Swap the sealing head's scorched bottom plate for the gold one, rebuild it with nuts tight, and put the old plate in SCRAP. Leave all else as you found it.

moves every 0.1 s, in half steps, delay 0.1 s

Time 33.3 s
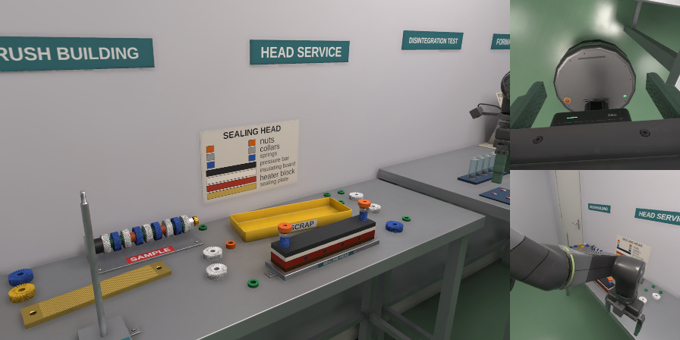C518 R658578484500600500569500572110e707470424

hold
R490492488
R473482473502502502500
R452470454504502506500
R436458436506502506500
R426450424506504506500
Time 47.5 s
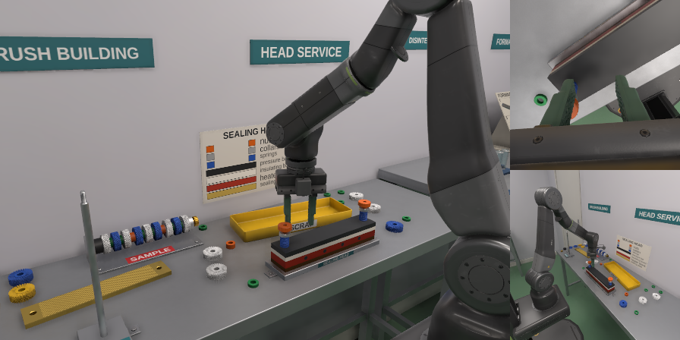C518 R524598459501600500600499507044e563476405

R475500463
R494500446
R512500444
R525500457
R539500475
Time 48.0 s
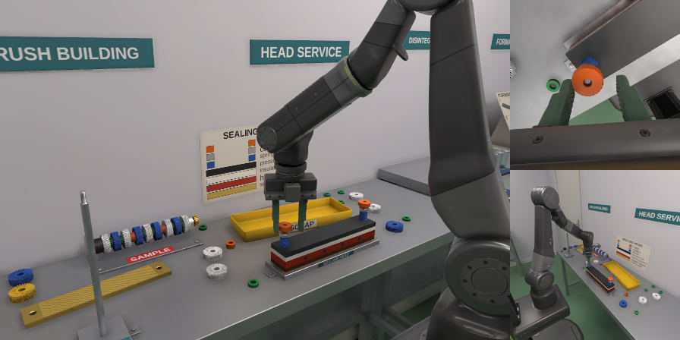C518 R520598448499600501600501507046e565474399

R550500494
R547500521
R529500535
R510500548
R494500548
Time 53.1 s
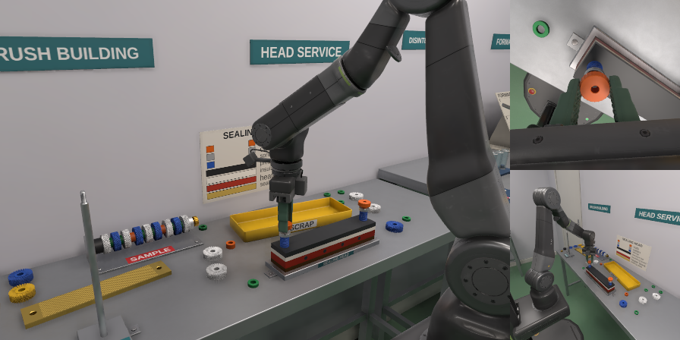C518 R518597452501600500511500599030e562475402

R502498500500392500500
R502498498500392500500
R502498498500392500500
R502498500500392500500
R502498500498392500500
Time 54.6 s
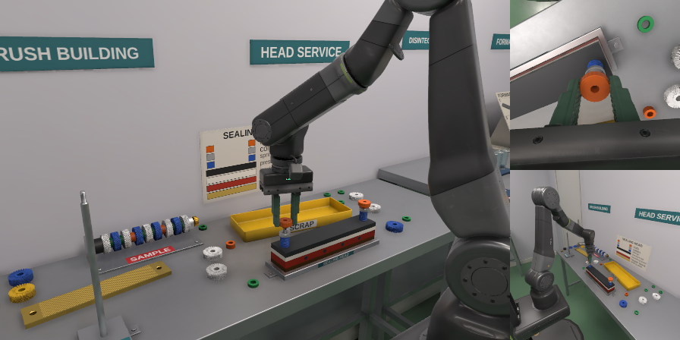C518 R517592452500600500402500482030e565474400

R465480471500530500500
R441492458500538500500
R422498444500546500500
R412504435500552500500
R410510433500556502500
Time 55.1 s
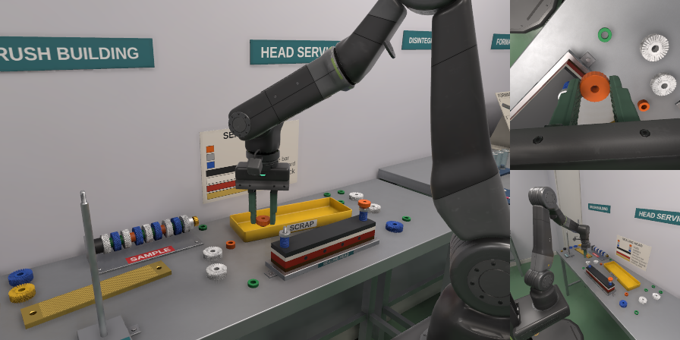C518 R500590439501600500402501521030e559476396

R424530444500558502500
R443554458498558502500
R467582475498558502500
R486598488500556502500
R498592498500548500500
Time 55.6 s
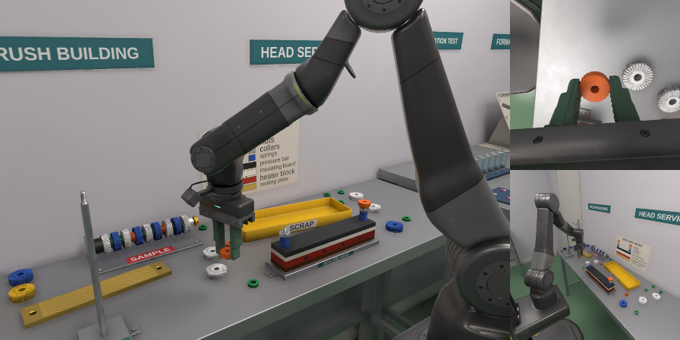C518 R486608430500600500428500569030e541483397

R502576500500536500500
R502552500500522502500
R504532500500510502500
R504522500500504500500
R502518500
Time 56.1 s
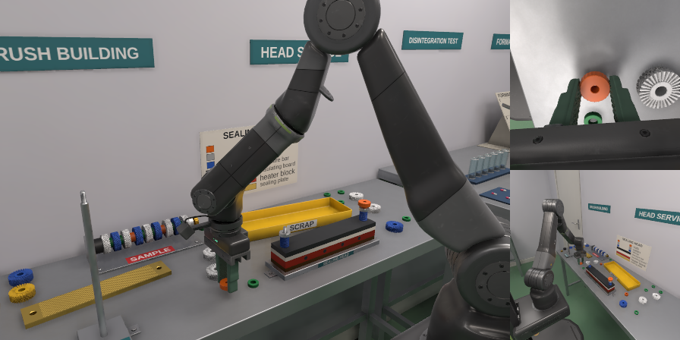C518 R486622430500600500443500582030e532489399

R502510500
hold
hold
R502498500500500500517
hold
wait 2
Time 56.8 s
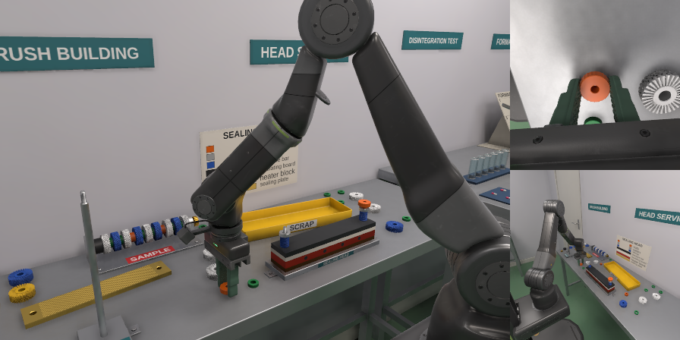C518 R485624430500600500442500582032e531490400

hold
hold
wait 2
R502474500500514500500
R502444500500528500500
R502414500500542500500
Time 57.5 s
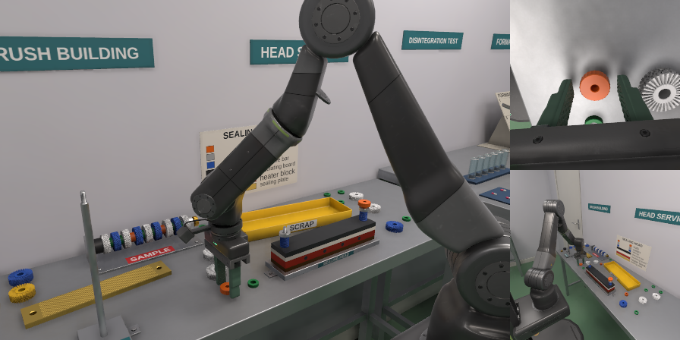C518 R485620430501600500449501586047e535487398

R504396500500556500503
R516392507500564500500
R533402521500568500500
R557430538500570500500
R580458553500570500500
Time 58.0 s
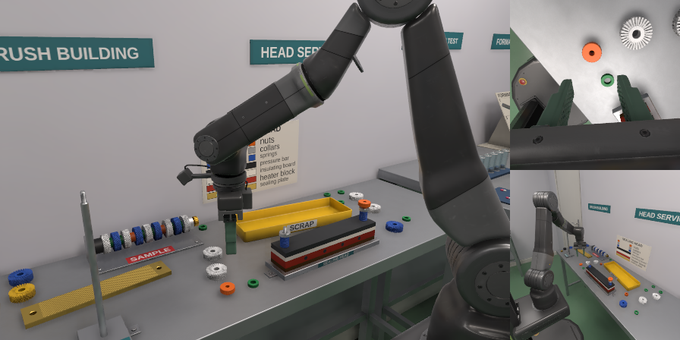C518 R490593433500600500504500600050e555477395

R596480565500568500500
R604492571502566500500
R606496573502566498500
R606498571500564498500
R606498571500564500500
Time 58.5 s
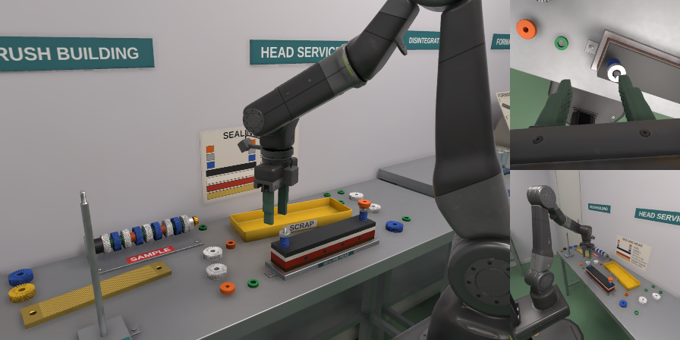C518 R518589451500600500564500577050e569473399

R606498573500566500500
R606496573500566498500
R604498573502564498500
R604498573502564498500
R606498571500566498500
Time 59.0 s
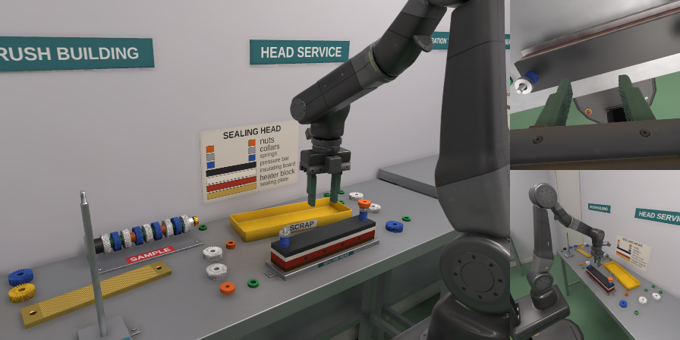C518 R547588471499600500597501525050e577473405

R602498569500562498500
R592498563502556498500
R574498550502544498500
R551498536502532498500
R527500519502516498500
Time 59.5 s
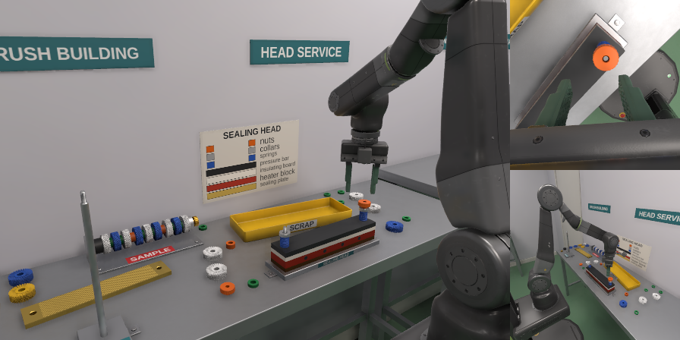C518 R571588487500600500596500473050e581475413

hold
R500500498500500500500
hold
hold
hold
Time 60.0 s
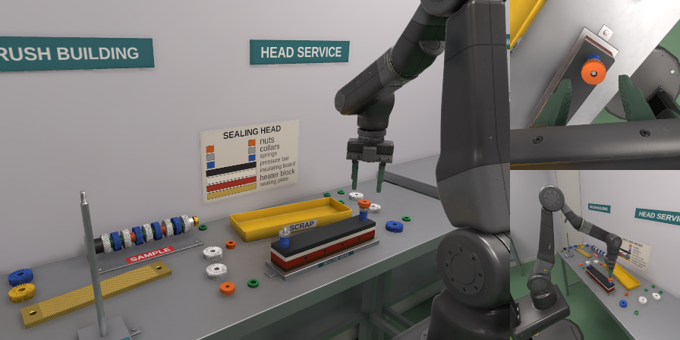C518 R573588488500600500595500469050e581475414

hold
R498498498
R496498496
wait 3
R500520498500500500495
R500540498
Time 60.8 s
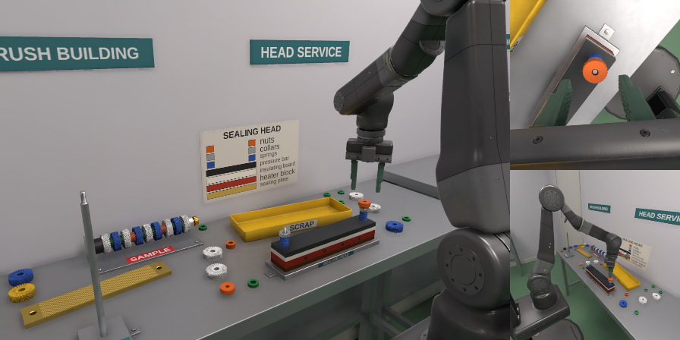C518 R573588488500600500595500469050e581475415

R500546500
R502540498
R502526498
R500514498
hold
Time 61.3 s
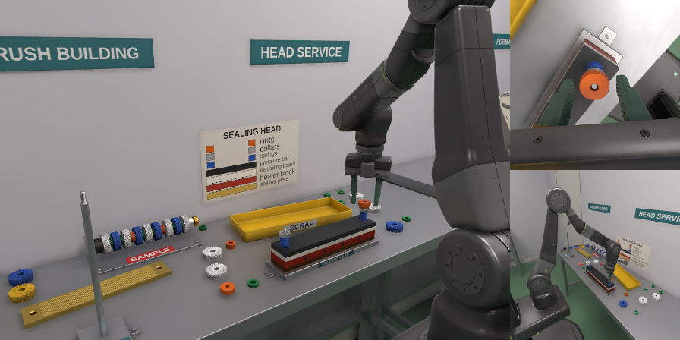C518 R573599488500600500595500469045e579477420

hold
R500498498500500500476
hold
hold
hold
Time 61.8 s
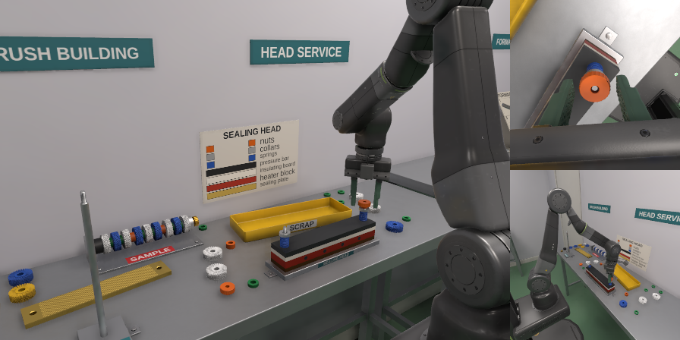C518 R573599488500600500595500469031e579477421

hold
hold
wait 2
R500498500500454500500
R500498500500408500500
R500498500500392500500
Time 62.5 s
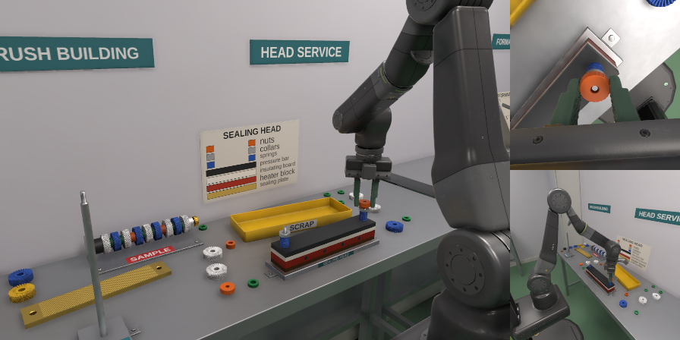C518 R573599488500600500600500503030e579477421

R500498500500392500500
R500498500500392500500
R500498500500398500500
R498498498500436502500
hold
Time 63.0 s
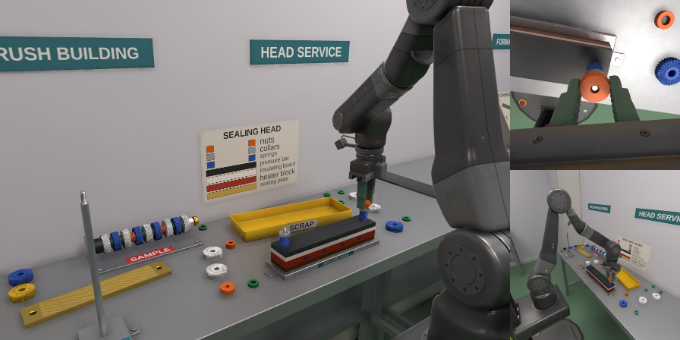C518 R573599488501600500561500580030e579477420

hold
hold
R498498498500500502514
hold
hold
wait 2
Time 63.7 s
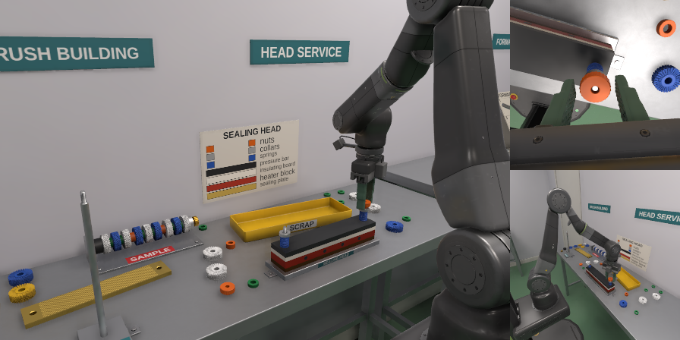C518 R573599488500600500559500581044e579477420

hold
R514500498
R534500495
R544498503
R541498517
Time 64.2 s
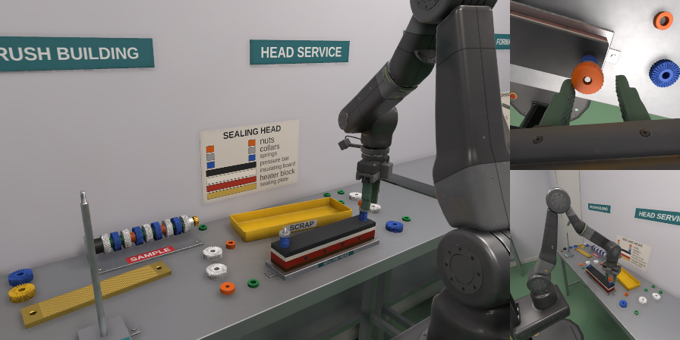C518 R579599487499600500560501580045e581477420

R527498535
R507498544
R487498544
R467498539502502500500
R453498522
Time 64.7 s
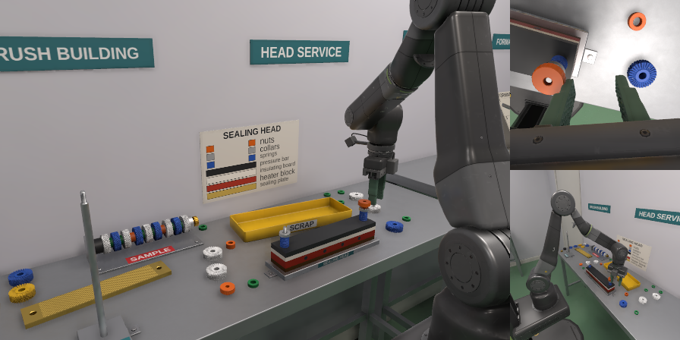C518 R580599498500600500559500581044e581480427

R452498504
R457500481
R467500459
R488500452
R517500453
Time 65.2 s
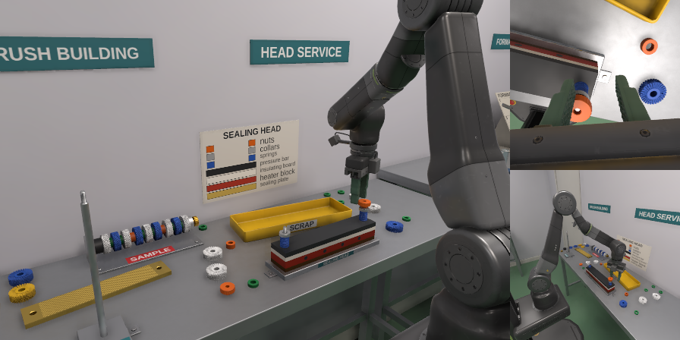C518 R570598494500600501560499580045e578479424

R537500461
R543500475
R542500491
R540498515
R529498535
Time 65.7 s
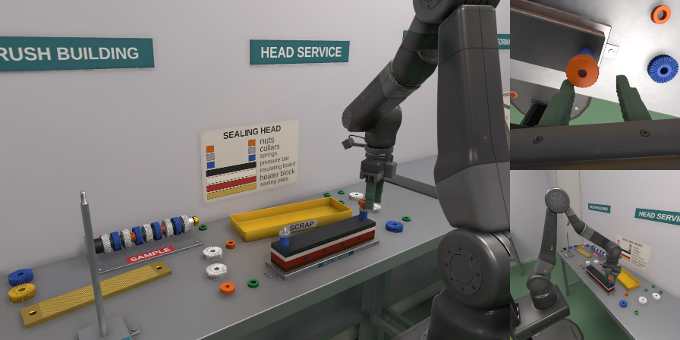C518 R581598488499600499560501580045e582477421

R507500546
R487500542
R465500539
R453500522
R452500504
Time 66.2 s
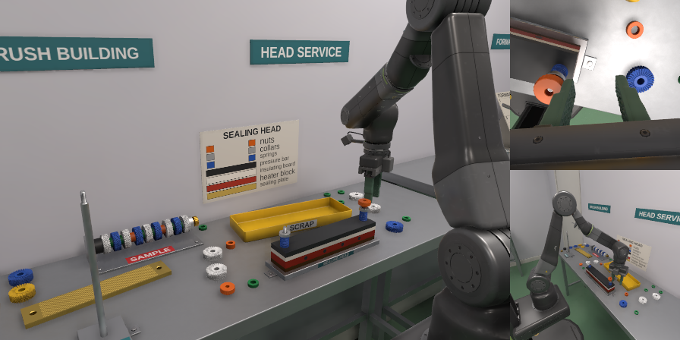C518 R578598499500600500559500581043e580480428

R457500481
R467500459
R490500450
R517500453
R537500461
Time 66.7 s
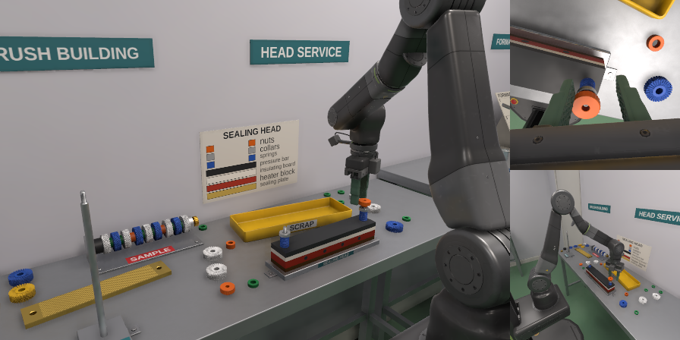C518 R572598491500600500560500580045e578478422

R543500473
R542500491
R540500515
R529500535
R507500546
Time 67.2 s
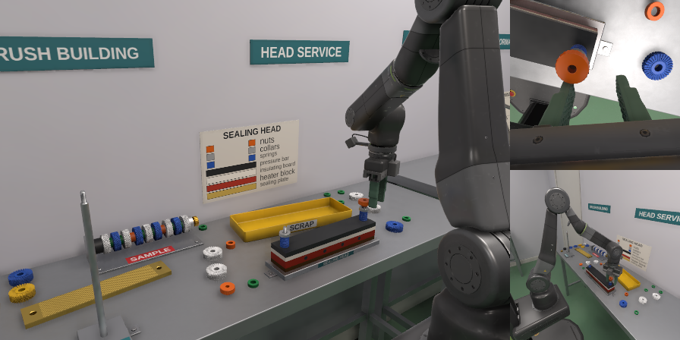C518 R582598491500600499560501580045e582478422

R487498542
R467500537
R455500521
R452500504
R455500481
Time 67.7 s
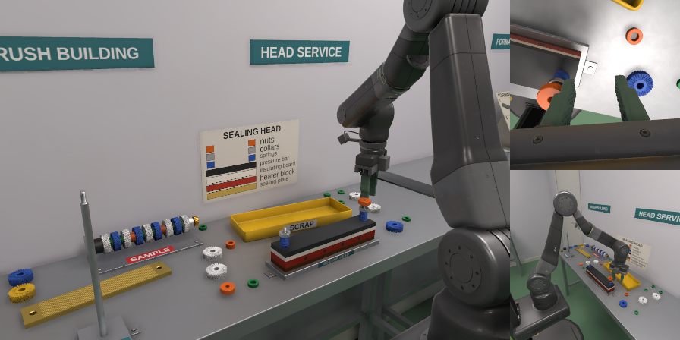C518 R576598500500600500560499580043e579480427

R469500461
R488500450
R508500446
R517500459500500500477
R507500482
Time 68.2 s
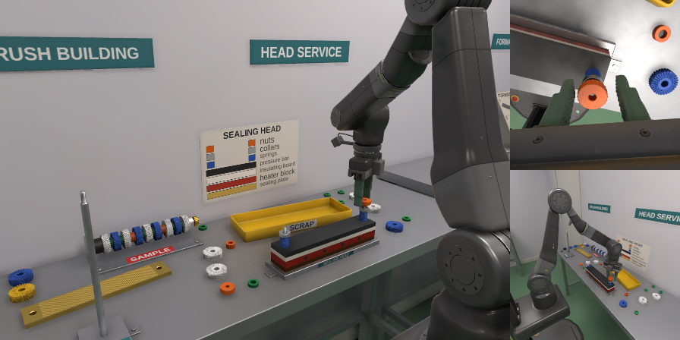C518 R573598488500600500560500580044e579477420

hold
hold
hold
hold
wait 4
R500498498500454500500
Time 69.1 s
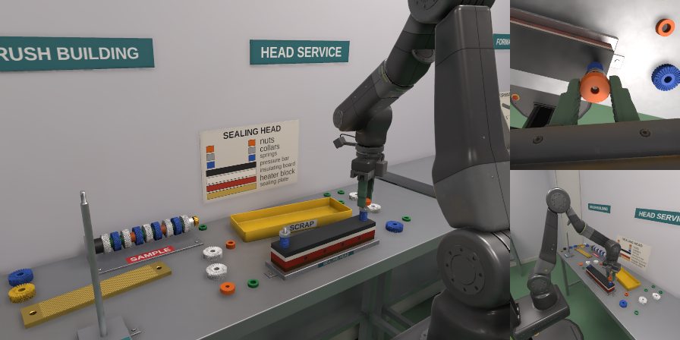C518 R573598488500600500560500580030e579477420

R500496498500406500500
R500496498500392500500
R500496498500400500500
R500498498500440500500
R500498498500480500500
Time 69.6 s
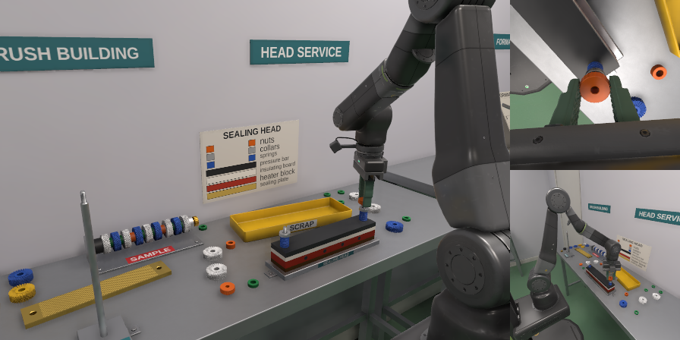C518 R573597488500600500485500599030e579477419

hold
hold
R502478498500516500500
R504458504500530500500
R513464520500538500500
